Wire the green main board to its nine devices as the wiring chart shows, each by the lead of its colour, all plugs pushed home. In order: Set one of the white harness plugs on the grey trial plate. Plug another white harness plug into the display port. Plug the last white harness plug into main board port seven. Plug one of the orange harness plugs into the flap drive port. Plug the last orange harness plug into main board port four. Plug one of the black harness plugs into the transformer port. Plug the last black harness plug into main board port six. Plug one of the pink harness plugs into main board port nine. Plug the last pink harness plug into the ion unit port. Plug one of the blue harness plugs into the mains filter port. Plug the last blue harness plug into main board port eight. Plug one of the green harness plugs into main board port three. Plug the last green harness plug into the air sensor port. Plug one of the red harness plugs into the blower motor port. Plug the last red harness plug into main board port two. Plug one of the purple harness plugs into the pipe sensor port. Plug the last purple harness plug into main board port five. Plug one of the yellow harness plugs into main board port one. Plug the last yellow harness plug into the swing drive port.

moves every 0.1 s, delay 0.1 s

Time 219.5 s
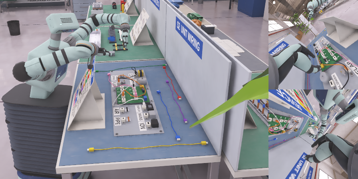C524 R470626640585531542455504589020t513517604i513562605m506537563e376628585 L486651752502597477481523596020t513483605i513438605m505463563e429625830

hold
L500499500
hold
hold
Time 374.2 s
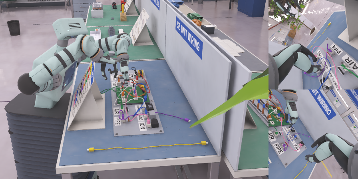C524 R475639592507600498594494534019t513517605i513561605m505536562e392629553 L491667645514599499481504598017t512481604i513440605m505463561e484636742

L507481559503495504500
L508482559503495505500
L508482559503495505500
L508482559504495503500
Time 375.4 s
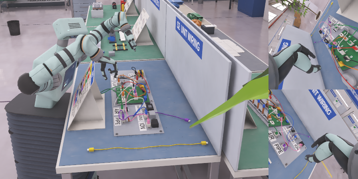C524 R474639593507600498594494534019t513517605i513561605m505536562e392629553 L501644720533594511462502593017t512481604i513440605m505464562e450631798

L500498505
hold
L499499500500500500500
hold
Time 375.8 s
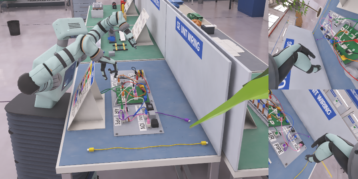C524 R475639593507600498594494534019t513517605i513561605m505536562e392629553 L501644724540591513462503592017t512481604i513440605m505464562e446631801

hold
hold
B500494506
B500484515
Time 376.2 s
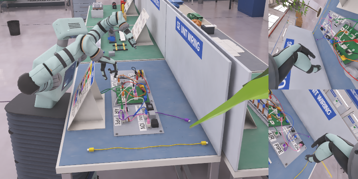C524 R474639593507600498594494534019t513517605i513561605m505536562e392629553 L501644724540591513462504592017t512481604i513440605m505464562e446631801

B501473525
B501462535
B502453544
B503446551
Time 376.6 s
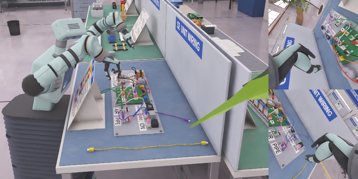C524 R480639590507600498591495541019t513517605i513561605m505536562e400629544 L497644723539591515455504589017t512481604i513440605m505464562e436631795

B503441556
B503437560
B503435561
B504436560
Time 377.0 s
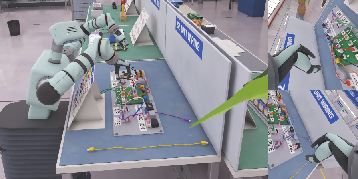C524 R492639584507600500583495556019t513517605i513561605m505536562e422629526 L486644718535591522441504581017t512481604i513440605m505464562e414631779

B504438558
B503443554
B502449548
B501457540
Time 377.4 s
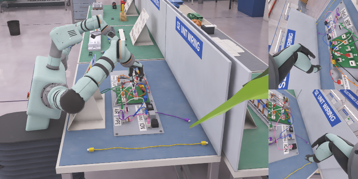C524 R505639579507600501573494568019t513517605i513561605m505536562e448629510 L478644711531591527429503570017t512481604i513440605m505464562e395631758

B501467531
B501478521
B500490510
hold
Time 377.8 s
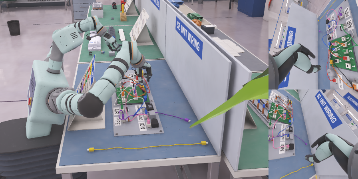C524 R514639578506600502565494576019t513517605i513561605m505536562e463629504 L473643706528591531421503562017t512481604i513440605m505464562e386631745

hold
hold
L500498498
hold
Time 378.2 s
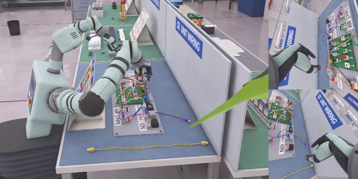C524 R514639579507600502564494577019t513517605i513561605m505536562e463629503 L472644707528591531421504561017t512481604i513440605m505464562e386631745

hold
hold
R506507508496501499500t500502500
R515517515492502499500t500504499i500498500
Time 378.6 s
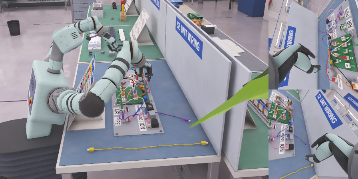C524 R515639579506600502564494577019t513517605i513561605m505536562e463629503 L472644706528591531421503561017t512481604i513440605m505464562e386631745

R524528522488504499500t500509498i500493499m500500498
R530536527486505498500t500501500i500499500m500500501
R532539528486504497500t500498500m500500501
R530540528487504497500t500496501m500500501
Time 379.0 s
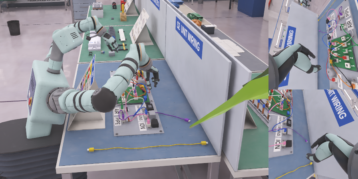C524 R525651587507599485568506573011t513523604i513557605m505536561e476629513 L472644706528591531421503561017t512481604i513440605m505464562e386631745

R530540528488503495500
R530539528490501494500
R530539528492499492500
R531538529493497490500e521518533
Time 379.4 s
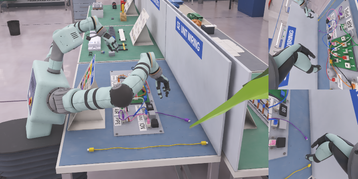C524 R537667598510594468571515569016t513519605i513560605m505536562e490633529 L472644706528591531421503561017t512481604i513440605m505464562e386631745

R532537529495495488500
R531536529497493487500
R531537529499492486500
R530536526501493486500
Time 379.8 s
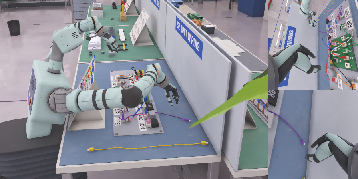C524 R552684610525588461569512571017t513519605i513560605m505536562e498642543 L472644706528591531421503561017t512481604i513440605m505464562e386631745

R522531517501494490500
R513524508501496493500
R506513502
R502505500
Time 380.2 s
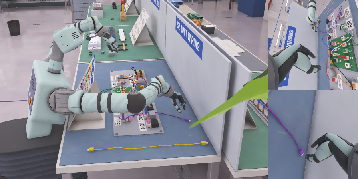C524 R564700621542583464564501577017t513519605i513560605m505536562e501653551 L472644706528591531421503561017t512481604i513440605m505464562e386631745

hold
hold
hold
hold
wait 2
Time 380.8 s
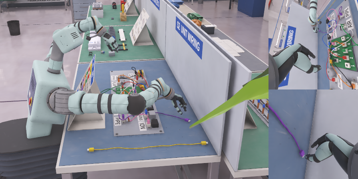C524 R565701621544583464563500578017t513519605i513560605m505536562e501654551 L472644706528591531421503561017t512481604i513440605m505464562e386631745

hold
R499498498
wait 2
R499499499
hold
R500500499
R503506497
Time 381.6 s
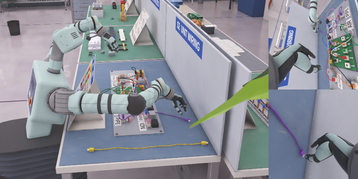C524 R565701620544583464563500578017t513519605i513560605m505536562e501654551 L472644706528591531421503561017t512481604i513440605m505464562e386631745

R505514494501501499500
R506518493
R506517494500500500500
R505513495
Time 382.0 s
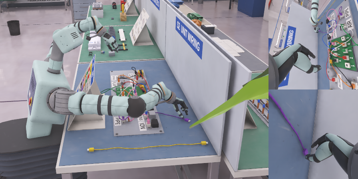C524 R567707619544583465564499577017t513519605i513560605m505536562e501657550 L472644706528591531421503561017t512481604i513440605m505464562e386631745

R503509496
hold
R499500499
hold
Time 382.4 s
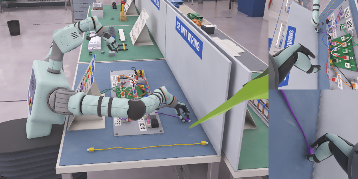C524 R569711617544582464564500577016t512520605i513560605m505536562e501660550 L472644706528591531421504561017t512481604i513440605m505464562e386631745

hold
Rt501506500i500496500
hold
Ri500495500
Rt501506500i500495500
Rt501506500i500494500
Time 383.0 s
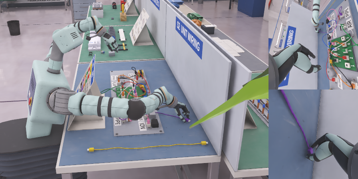C524 R569711617544582464564499577012t512523605i512558606m505536562e501660551 L472644706528591531421504561017t512481604i513440605m505464562e386631745

Rt501506500i500494500
Rt501507499i501493499
Rt501507499i501491499
Rt501506499
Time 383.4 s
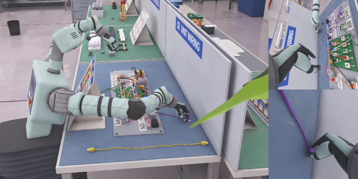C524 R569711618544582464564499577005t512528605i512555606m505536562e501660551 L472644706528591531421504561017t512481604i513440605m505464562e386631745

Rt501503499i501494498
Rt501506498i502490497m500500499
Rt502511496i503485495m500500497
hold
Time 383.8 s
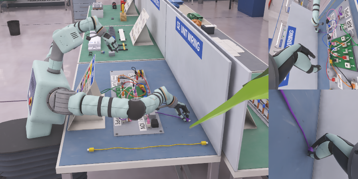C524 R569711618544582465564499577003t512530605i512554606m505536562e501660550 L472644706528591531421504561017t512481604i513440605m505464562e386631745

Rm500500497
Rm500500497
Rt501510497
hold
R497493499m500500497e501494502
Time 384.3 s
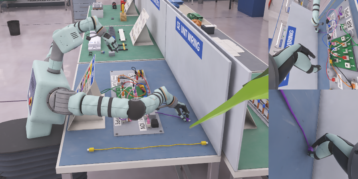C524 R569711618544582465564499577002t513531604i513555606m506537558e501660550 L472644706528591531421504561017t512481604i513440605m505464562e386631745

R494480501500499501500
R487466506501498502500t500509497i501488496
R476456512502497504500t500506498i500491498m500500498
R467453517503495505500t500505498i500492498m500501499
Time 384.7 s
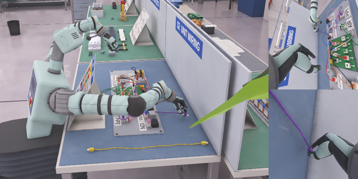C524 R565702620543584466562500578003t512530605i513553606m506537555e501655549 L472644706528591531421503561017t512481604i513440605m505464562e386631745

R463456520504494507500t501507498i501491498
R460461522504493508500t501509497
R457464524504493509500t502511497i502490497m500500499
R455467525505492511500t502512496i502488496e498480508
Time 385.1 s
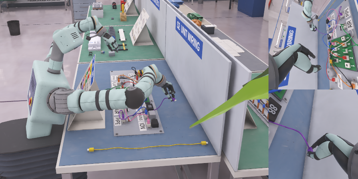C524 R549684629538589475554501584004t512529604i513553606m506537554e500645548 L472644706528591531421503561017t512481604i513440605m505464562e386631745

R453471526505491512500t501513496i502487496
R451475526505490512500
R450479526505489512500t501512496
R450483527505488512500m500501500
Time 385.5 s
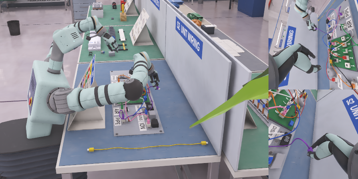C524 R528673641525596486542502591003t512529604i513553606m506537553e499637552 L472644706528591531421503561017t512481604i513440605m505464562e386631745

R449487527505488512500
R448492527504487511500
R447498528504486510500
R448505527504486509500
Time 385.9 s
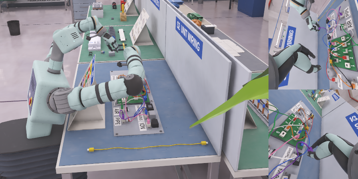C524 R505669653511599495523502597004t512529604i513553606m506538553e499635558 L472644706528591531421503561017t512481604i513440605m505464562e386631745

R449513526503486508500
R453524524502486506500
R458535521501487504500
R467543516501489503500
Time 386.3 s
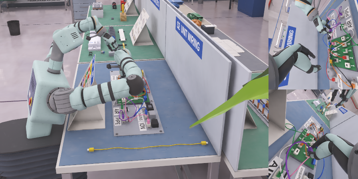C524 R484677664502600500503500600004t512529604i513553606m506538553e501640569 L472644706528591531421503561017t512481604i513440605m505464562e386631745

R477550511501492502500
R487548506500495501500
R495537502
R499523500501499500500t502510497i502489497
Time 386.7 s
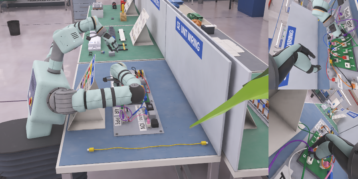C524 R476696669500600499493501600004t512529604i513553606m506538553e502654576 L472644706528591531421503561017t512481604i513440605m505464562e386631745

R499510499t502509497i502490497
R499502499t501506498i501494498
Rm500499501
Rm500499502
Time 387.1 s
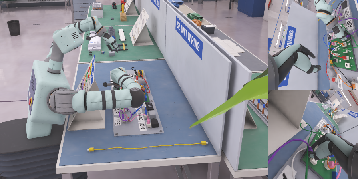C524 R476703669500600500492500600004t513529604i513553606m506538553e502659576 L472644706528591531421504561017t512481604i513440605m505464562e386631745

hold
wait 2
R501499499500500499500
R503500499500499499500
R506500499
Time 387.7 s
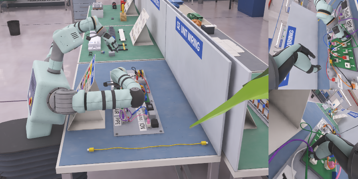C524 R476703669500600500492500600004t512529604i513553606m506537555e502659576 L472644706528591531421504561017t512481604i513440605m505464562e386631745

R508499499
R508496499
R509493500
R509493500
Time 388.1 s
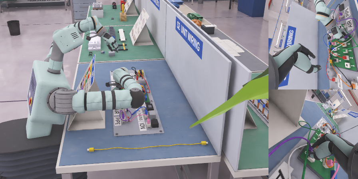C524 R479703670500600500491500600004t513529604i513553606m506537555e502659576 L472644706528591531421504561017t512481604i513440605m505464562e386631745

R508496499
R507498499
R504498499
hold
